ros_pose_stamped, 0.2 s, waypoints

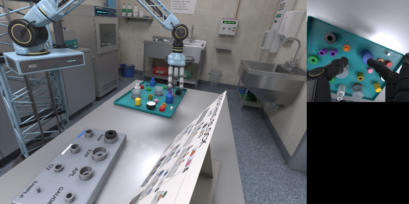R 689 480 110, 3 -5 -100, 60 -80 6, 49, tips 0 -38 175, 30 121 161, 0 35 178, -30 122 159. Base. Camera 1180 -348 439, -55 72 -43, 77 63 6
pose: {position: {x: 0.6890, y: 0.4803, z: 0.1096}, orientation: {x: 0.948, y: 0.316, z: 0.008, w: 0.030}}
gripper: {position: 0.0490}
thumb: {thumb_x: 0.0000, thumb_y: -0.0376, thumb_z: 0.1755}
index: {index_x: 0.0303, index_y: 0.1208, index_z: 0.1605}
middle: {middle_x: 0.0000, middle_y: 0.0347, middle_z: 0.1776}
ring: {ring_x: -0.0303, ring_y: 0.1219, ring_z: 0.1595}
base: {forward: 0.0000, left: 0.0000, turn_left: 0.000}

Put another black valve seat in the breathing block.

pose: {position: {x: 0.6799, y: 0.5436, z: 0.1083}, orientation: {x: 0.929, y: 0.369, z: 0.009, w: 0.030}}
gripper: {position: 0.0494}
thumb: {thumb_x: 0.0000, thumb_y: -0.0379, thumb_z: 0.1755}
index: {index_x: 0.0303, index_y: 0.1246, index_z: 0.1567}
middle: {middle_x: 0.0000, middle_y: 0.0349, middle_z: 0.1776}
ring: {ring_x: -0.0303, ring_y: 0.1258, ring_z: 0.1556}
base: {forward: 0.0001, left: 0.0000, turn_left: 0.000}
